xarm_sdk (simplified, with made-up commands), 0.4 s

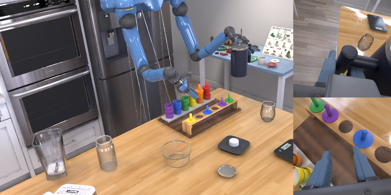R 622 -69 167, 35 57 -74, 85 -53 0, 40. L 598 410 320, 88 4 -47, 7 -100 5, 24. Base. Camera 2048 -1092 1049, -81 39 -44, 48 87 -11
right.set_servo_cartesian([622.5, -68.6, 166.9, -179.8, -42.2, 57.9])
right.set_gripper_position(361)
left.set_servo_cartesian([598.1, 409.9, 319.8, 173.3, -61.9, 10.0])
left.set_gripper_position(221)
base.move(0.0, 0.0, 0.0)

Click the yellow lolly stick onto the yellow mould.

right.set_servo_cartesian([693.4, -143.8, 152.4, -180.2, -42.1, 57.9])
left.set_servo_cartesian([596.8, 408.8, 322.4, 170.2, -61.9, 12.8])
left.set_gripper_position(0)
base.move(0.1, -0.1, 0.0)
